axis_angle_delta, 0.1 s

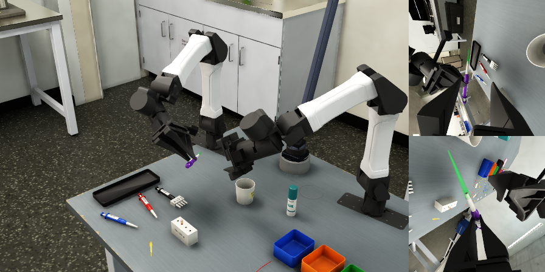R 384 -117 1034, 29 86 -43, -50 51 70, 12. L 323 -51 1032, 25 -83 -51, 11 54 -83, 62. Camera 1185 632 1713, -66 -57 -49, -65 76 -2

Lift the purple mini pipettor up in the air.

right position: 0.2 0.2 1.0; rotation: 0.78 0.43 -0.46 4.6; gripper: 0.2
left position: -1.8 -2.2 0.9; rotation: -0.98 -0.22 -0.02 5.2
